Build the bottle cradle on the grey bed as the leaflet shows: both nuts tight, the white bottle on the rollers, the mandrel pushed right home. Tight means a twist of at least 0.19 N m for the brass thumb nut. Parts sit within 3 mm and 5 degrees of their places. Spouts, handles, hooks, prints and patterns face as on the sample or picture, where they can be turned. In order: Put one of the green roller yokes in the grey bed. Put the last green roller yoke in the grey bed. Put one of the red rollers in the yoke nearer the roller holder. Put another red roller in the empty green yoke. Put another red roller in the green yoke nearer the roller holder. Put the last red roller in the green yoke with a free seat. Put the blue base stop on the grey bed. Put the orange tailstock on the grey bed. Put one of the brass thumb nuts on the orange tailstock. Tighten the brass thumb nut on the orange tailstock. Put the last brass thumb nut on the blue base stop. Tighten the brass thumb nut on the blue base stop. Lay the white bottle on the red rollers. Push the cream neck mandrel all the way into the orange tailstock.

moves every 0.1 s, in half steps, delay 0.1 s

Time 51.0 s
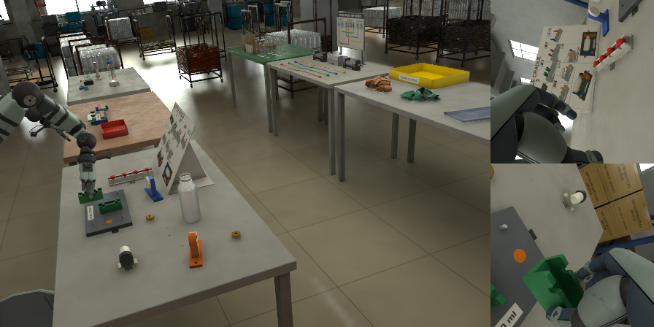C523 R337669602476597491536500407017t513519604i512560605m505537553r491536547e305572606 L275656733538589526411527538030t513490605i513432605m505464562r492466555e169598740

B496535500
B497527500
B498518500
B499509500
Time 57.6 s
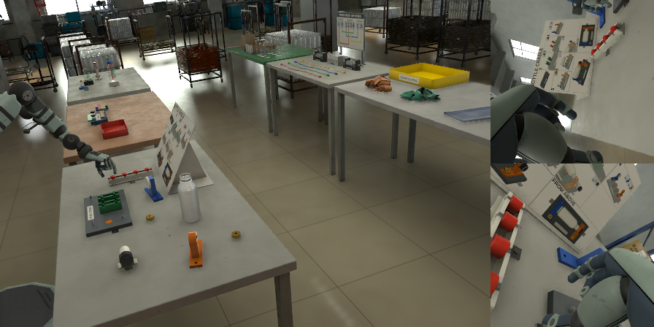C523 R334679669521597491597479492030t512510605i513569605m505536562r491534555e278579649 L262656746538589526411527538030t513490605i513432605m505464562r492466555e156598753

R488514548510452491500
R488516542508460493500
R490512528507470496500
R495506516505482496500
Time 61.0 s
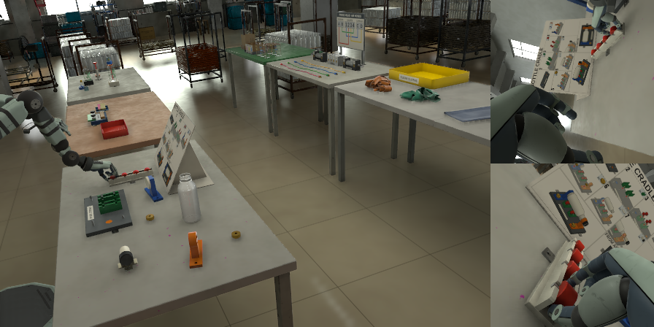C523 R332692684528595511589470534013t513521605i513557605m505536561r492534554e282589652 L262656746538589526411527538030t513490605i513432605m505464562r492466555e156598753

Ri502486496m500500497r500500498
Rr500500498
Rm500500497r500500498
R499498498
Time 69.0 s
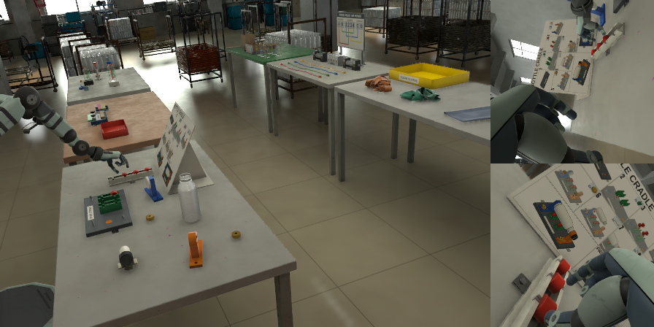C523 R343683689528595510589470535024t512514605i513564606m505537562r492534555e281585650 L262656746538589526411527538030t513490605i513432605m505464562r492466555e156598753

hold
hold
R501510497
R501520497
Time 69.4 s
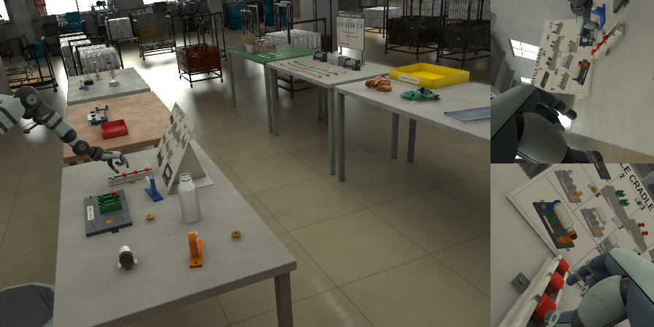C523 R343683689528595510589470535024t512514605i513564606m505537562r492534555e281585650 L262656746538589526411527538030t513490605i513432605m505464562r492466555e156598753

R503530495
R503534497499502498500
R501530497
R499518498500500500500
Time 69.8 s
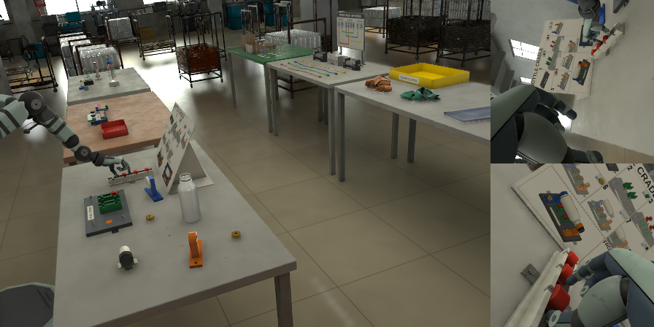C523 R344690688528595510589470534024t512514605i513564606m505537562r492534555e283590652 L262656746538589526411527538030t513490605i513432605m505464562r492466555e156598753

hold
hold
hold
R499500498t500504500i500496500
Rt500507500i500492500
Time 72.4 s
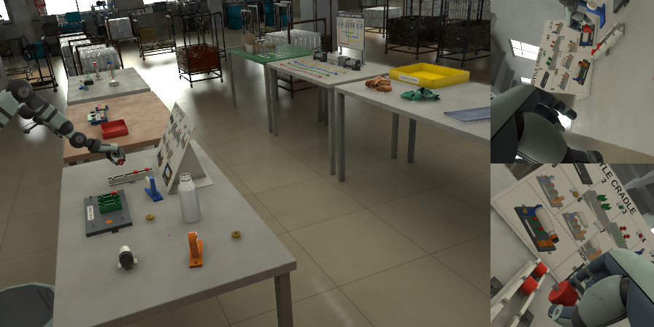C523 R345671682528595510589470534013t512521604i512556605m506538553r492535547e279574643 L262656746538589526411527538030t513490605i513432605m505464562r492466555e156598753

R517494396
R517498389
R515498390
R514498393
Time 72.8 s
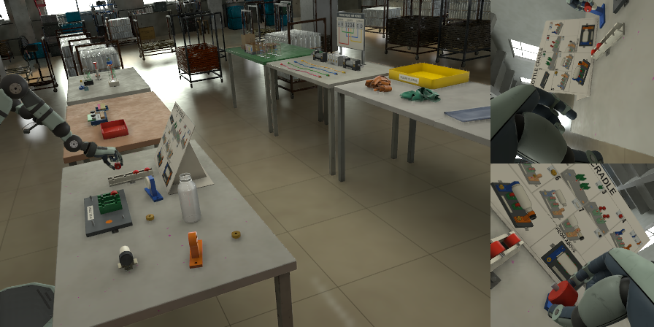C523 R348669661528595510589470534013t512521604i512556605m506538553r492536547e284568629 L262656746538589526411527538030t513490605i513432605m505464562r492466555e156598753

R514502395
R514504399
R512510408497500499500
R510520421
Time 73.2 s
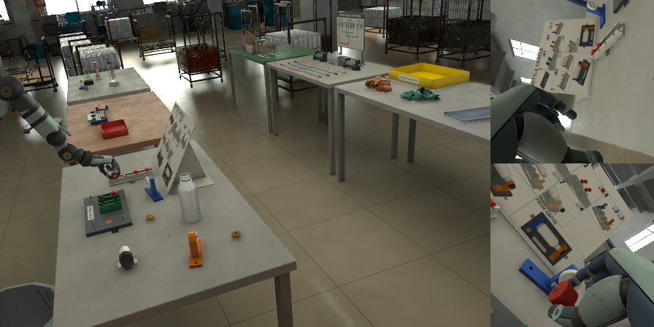C523 R352669638528595510589470534013t512521604i512556605m506538553r492536547e289567611 L262656746538589526411527538030t513490605i513432605m505464562r492466555e156598753

R508528434
R507534445
R506536454
R504532459
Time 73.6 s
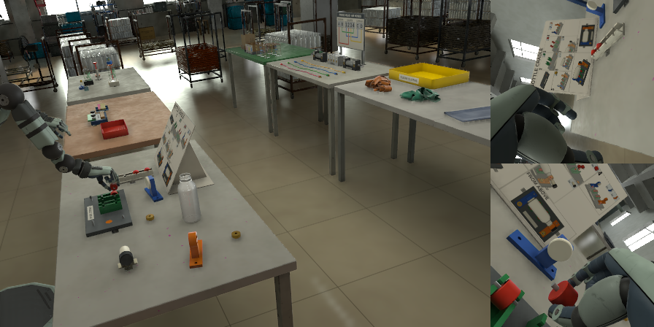C523 R354675623529595509589470535013t512521604i512556605m506538553r492536547e294572600 L262656746538589526411527538030t513490605i513432605m505464562r492466555e156598753

R502524468
R501516479
R501508489
R499502496
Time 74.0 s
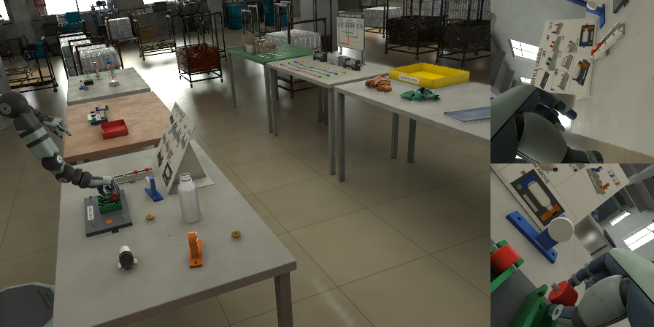C523 R355681616529595509589470535013t512521604i512556605m506538553r492536547e298578595 L262656745538589527411527538030t513490605i513432605m505464562r492466555e156598753

hold
hold
R497498499
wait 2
R496498501
hold
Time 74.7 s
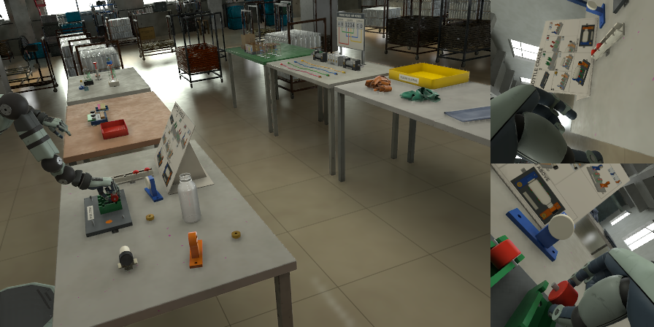C523 R355682616529595509589470535013t512521604i512556605m506538553r492536547e298578595 L262656746538589527411527538030t513490605i513432605m505464562r492466555e156598753

hold
hold
R500498500500498500500
R500500500
R498504501503498501500
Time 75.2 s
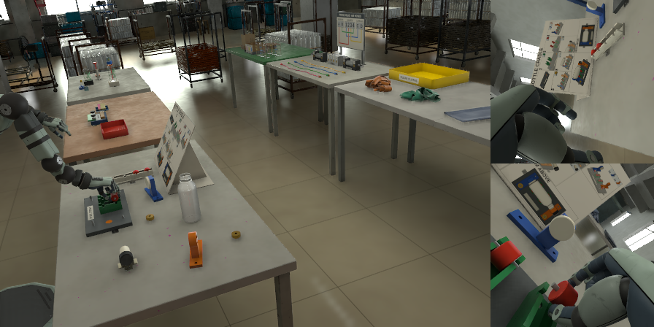C523 R355682616529595509589470535013t512521604i512556605m506538553r492536547e298578595 L262656746538589527411527538030t513490605i513432605m505464562r492466555e156598753

R499506503503496501500
R498508501
R498510501
R498510501
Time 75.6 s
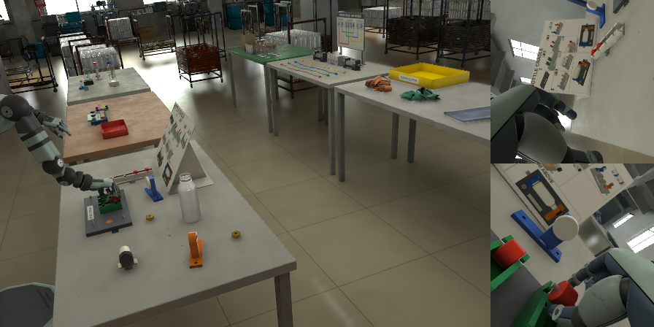C523 R355683616528595511588470537013t512521604i512556605m506538553r492536547e299580594 L262656746538589527411527538030t513490605i513432605m505464562r492466555e156598753

R498508501
R497508499
R497508499
R499508498
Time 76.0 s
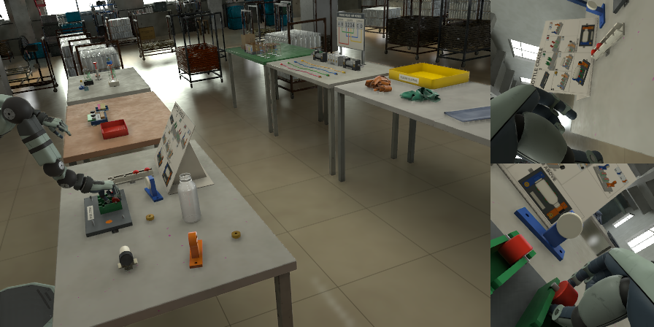C523 R355686617528595511588470537013t512521604i512556605m506538553r492536547e300582594 L262656746538589527411527538030t513490605i513432605m505464562r492466555e156598753

R499506498
hold
hold
hold
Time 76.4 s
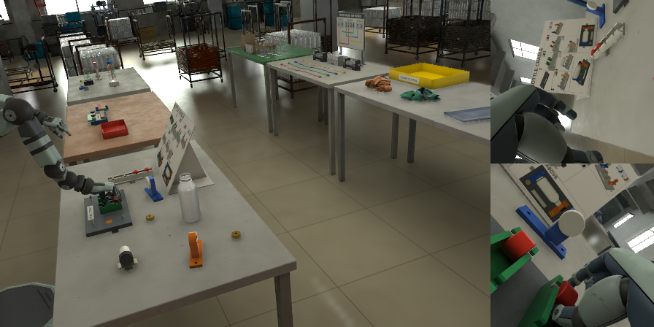C523 R355687616528595511588470537013t512521604i512556605m506538553r492536547e301583594 L262656746538589527411527538030t513490605i513432605m505464562r492466555e156598753

Rt500507498i501492498
Rt501500500i500499500
Rt500499500i500501500
hold
Rt500499500i500501500
R498496501i500501500
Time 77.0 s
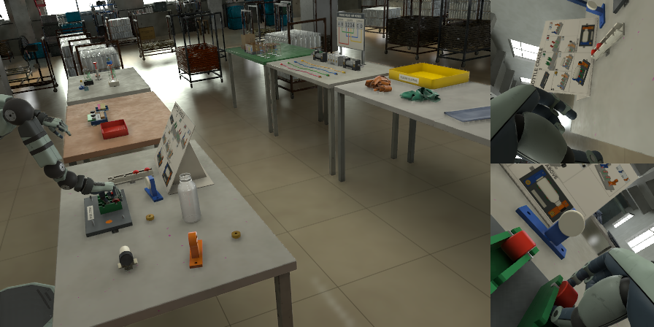C523 R355687616528595511588470537016t513519604i512558606m506538553r492536547e301583594 L262656746538589527411527538030t513490605i513432605m505464562r492466555e156598753

R498492501t500495500i500505500
R497484499t500495500i500506500m500499504r500499504
R497466499m500498506r500499505
R498450501t500499500m500499506r500500506
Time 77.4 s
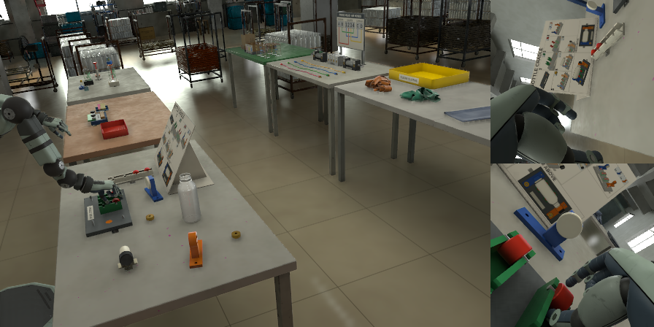C523 R355685616528596511588470537022t512515605i512563606m506537555r492535548e300582594 L262656746538589527411527538030t513490605i513432605m505464562r492466555e156598753

R497434505m500500505r500499505
R498428513m500501504r500499504
R499436530
R500452551
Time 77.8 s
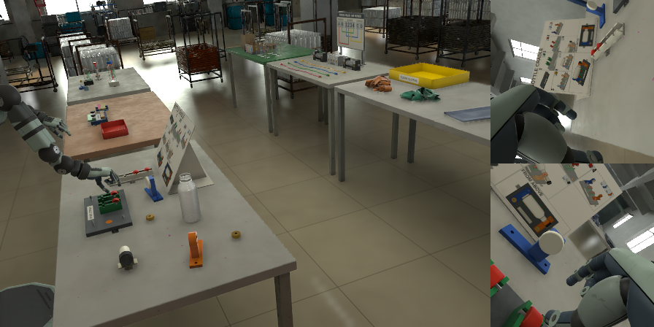C523 R355671619528595511588470537023t512515604i512564606m506537561r492534555e293571596 L262656745538589527411527538030t513490605i513432605m505464562r492466555e156598753

R500470571
R499486589
R498496597500502500500
R498498599
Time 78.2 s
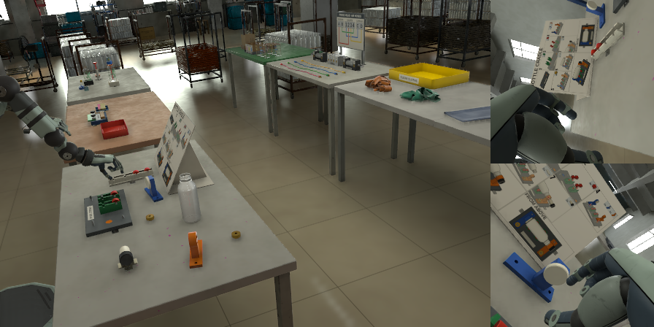C523 R355665636528596511588470536023t512515605i512564606m506537562r492534555e288566608 L262656746538589527411527538030t513490605i513432605m505464562r492466555e156598753

R498498599
R498498599
R498500599
R500502599502502499500
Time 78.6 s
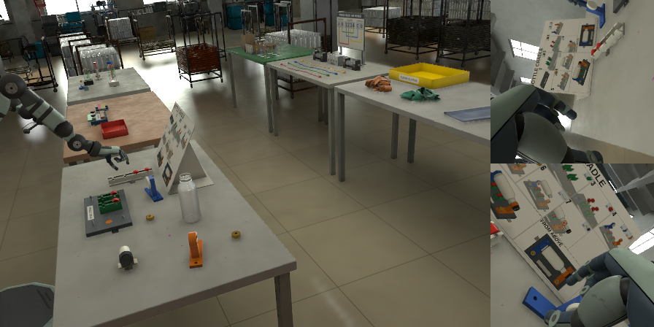C523 R355665658528596510589470536023t512515605i512564606m506537562r492534555e285568625 L262656746538589527411527538030t513490605i513432605m505464562r492466555e156598753

R499510593
R499520587
R499536580
R501550573
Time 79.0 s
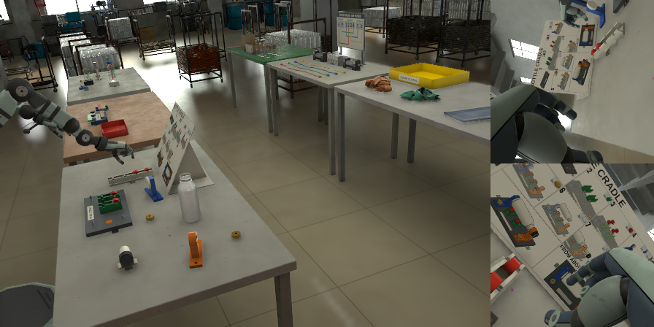C523 R355669679528595511589470535023t512515605i512564606m506537562r492534555e283574639 L262656746538589526411527538030t513490605i513432605m505464562r492466555e156598753

R501556561
R498552547
R498538532
R500522519
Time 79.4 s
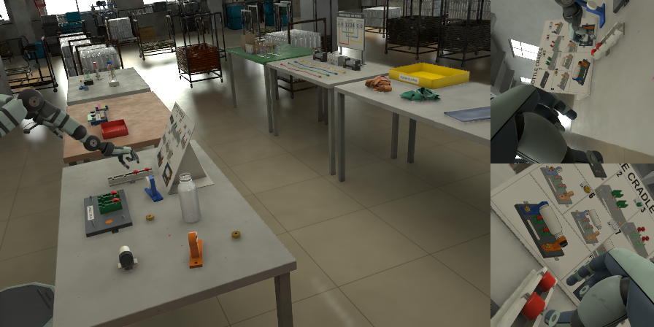C523 R355681692528595511589470535023t512515605i512564606m506537562r492534555e284587649 L262656746538589526411527538030t513490605i513432605m505464562r492466555e156598753

R499510509
hold
R499498496500502500500
hold
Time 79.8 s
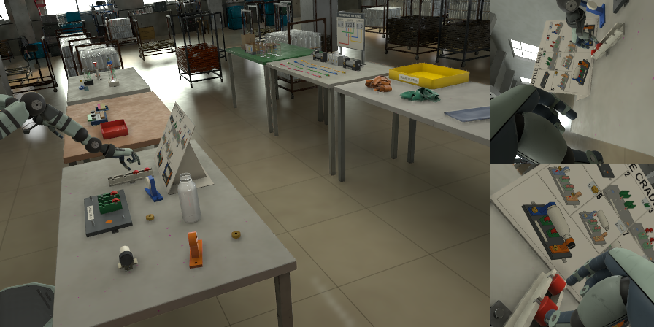C523 R355683694528595511589470535023t512515605i512564606m506537562r492534555e285591651 L262656746538589526411527538030t513490605i513432605m505464562r492466555e155598753

R499498498500500500500
hold
R503504495
R504514492
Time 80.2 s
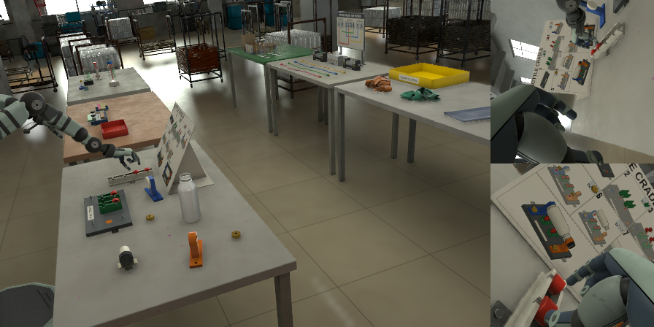C523 R355683694528595510589470534023t512515605i512564606m506537562r492534555e285591651 L262656746538589526411527538030t513490605i513432605m505464562r492466555e156598753

R504524492
R504536494
R503532495
R499522496
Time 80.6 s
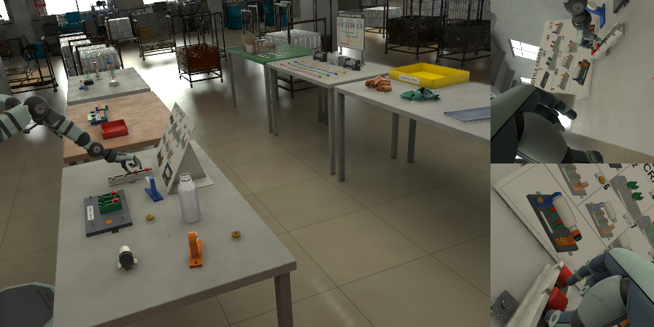C523 R356690693528596510589470534023t512515605i512564606m506537562r492534555e286595651 L262656746538589526411527538030t513490605i513432605m505464562r492466555e156598753

R499512498
hold
hold
hold
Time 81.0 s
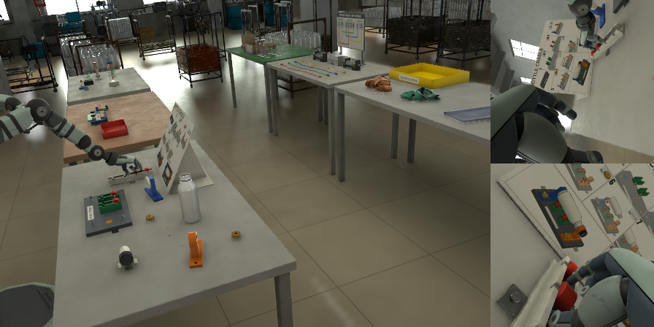C523 R356692693528595510589470534023t512515605i512564606m506537562r492534555e287598652 L262656746538589526411527538030t513490605i513432605m505464562r492466555e156598753

hold
hold
R499498496
hold
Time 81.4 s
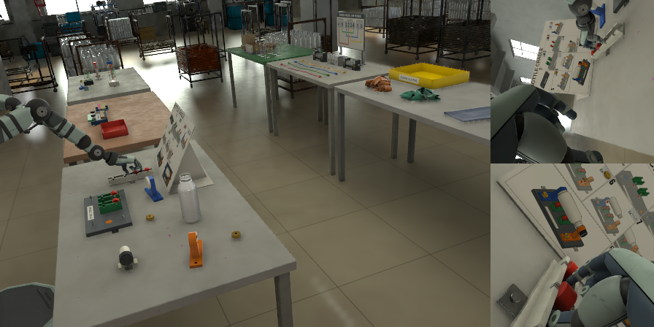C523 R356692693528595510589470534023t512515605i512564606m506537562r492534555e287598652 L262656746538589526411527538030t513490605i513432605m505464562r492466555e156598753

hold
hold
Rt500503500i500496500
Rt500506500i500493500
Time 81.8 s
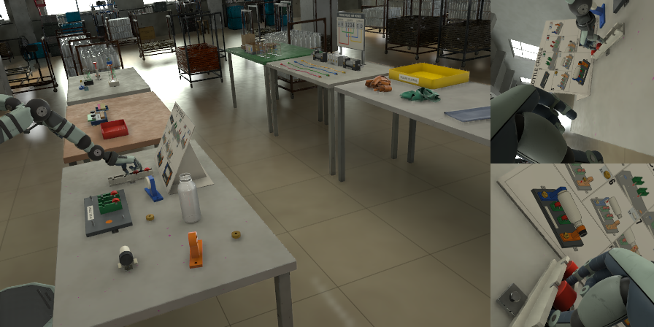C523 R356692693528595510589470534023t512515605i512564606m506537562r492534555e287597652 L262656746538589526411527538030t513490605i513432605m505464562r492466555e156598753

Rt500509500i500490500
Rt500511500i501489500
Rt500506500i501495500
Rt500504499i501494498
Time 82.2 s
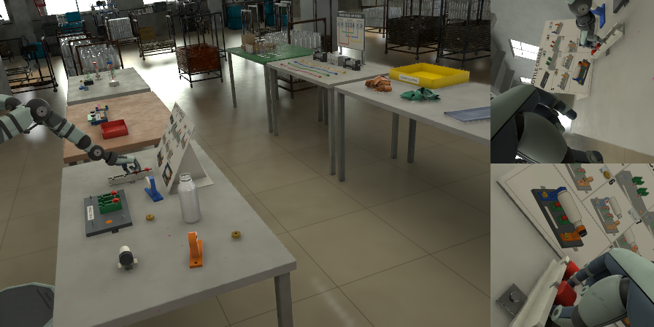C523 R356692693528595510589470534014t512521605i512557606m506537562r492534555e287597652 L262656746538589526411527538030t513490605i513432605m505464562r492466555e156598753

Rt501509497i502488496m500500498r500500498
Rt501514495i502484494m500500497
Ri502486496r500500497
Rt501516496i502485496m500500497
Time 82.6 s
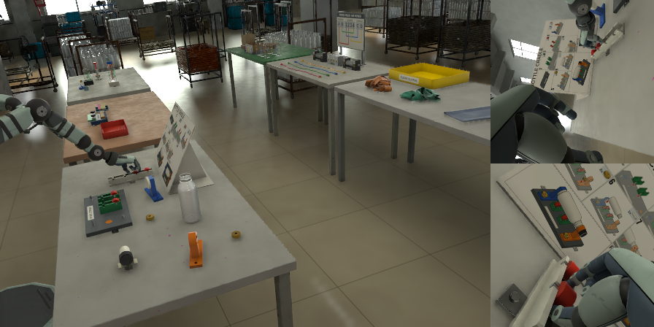C523 R356692693528595510589470534013t512520604i512555605m506537560r492534554e287597652 L262656746538589526411527538030t513490605i513432605m505464562r492466555e156598753

Rt502516496r500500498
Rm500500497r500500498
hold
R501496497m500500498r500500498
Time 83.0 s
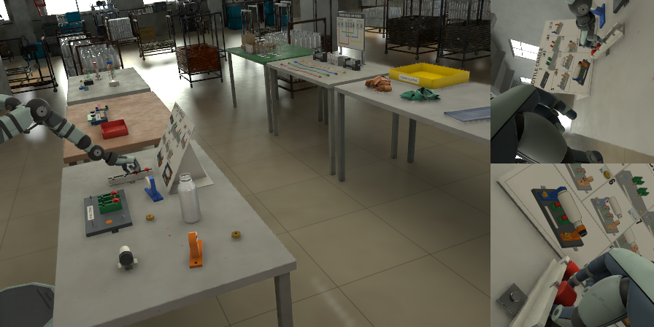C523 R356692693528595510589470534013t513521604i512556606m506537557r492534551e287597652 L262656746538589526411527538030t513490605i513432605m505464562r492466555e156598753

R499488498m500500498r500500498
R499476496
R498458494m500500498r500501498
R496444487
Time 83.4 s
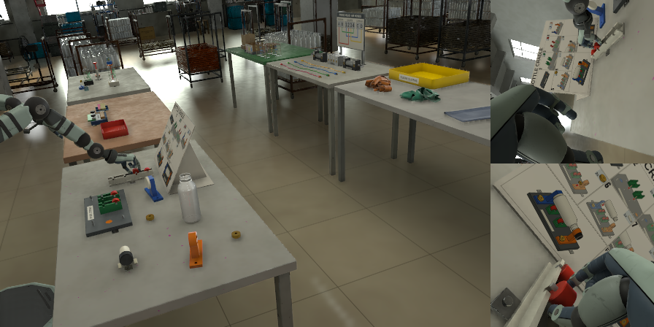C523 R356688693528595510589470534013t513521604i512556606m506537554r492534549e287595651 L262656746538589526411527538030t513490605i513432605m505464562r492466555e156598753

R490442470
R485452448
R479470423i503484495m500501499r500501499
R474486406
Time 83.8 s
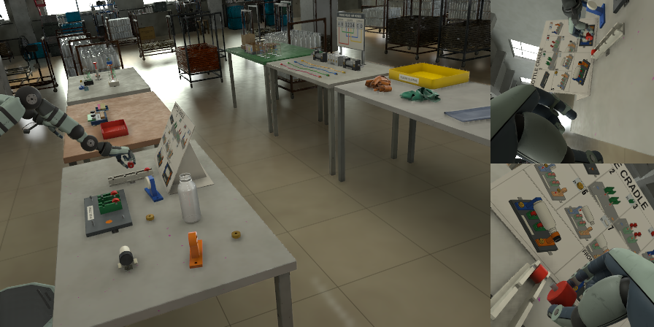C523 R354677685528595510589470534013t513521604i512556606m506537553r492535548e284584646 L262656746538589526411527538030t513490605i513432605m505464562r492466555e156598753

R471494398
R471498396
R468500395
R469500397
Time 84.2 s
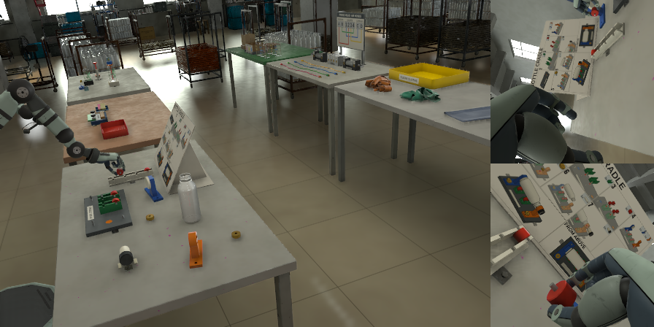C523 R347676662528595510589470534014t513521604i513556606m506538553r492536547e285575636 L262656746538589526411527538030t513490605i513432605m505464562r492466555e156598753

R472502400
R474506407
R475512418
R479516429
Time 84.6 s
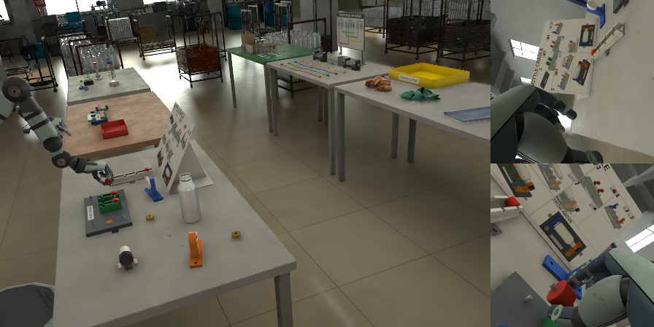C523 R341677641528595511589470534014t513521604i513556606m506538553r492536547e289570623 L262656746538589526411527538030t513490605i513432605m505464562r492466555e156598753

R483516442
R488514456
R490512468
R493508479
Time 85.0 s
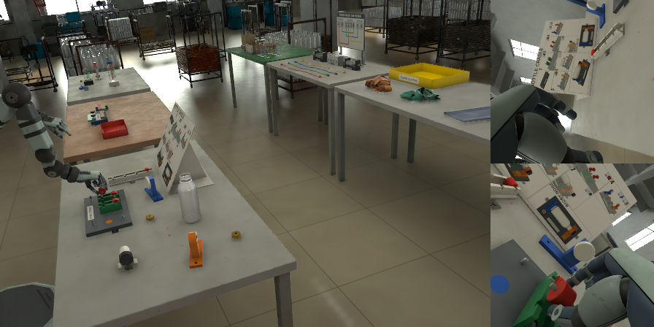C523 R338680630528595511589470534014t513521604i513556606m506538553r492536547e294573611 L262656746538589526411527538030t513490605i513432605m505464562r492466555e156598753

hold
hold
hold
hold
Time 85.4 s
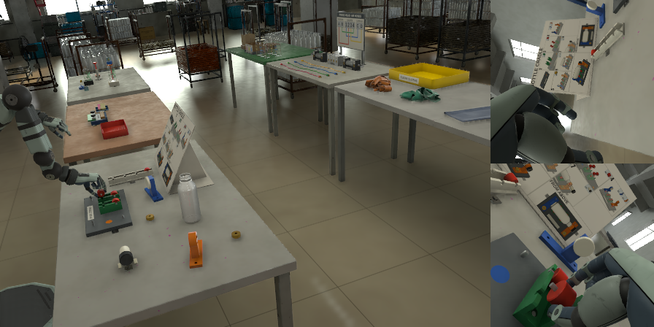C523 R338681628528595511589470534014t513521604i513556606m506538553r492536547e296574609 L262656746538589526411527538030t513490605i513432605m505464562r492466555e156598753

hold
R497500499499502498500
R498504501
R496506501
R498508501
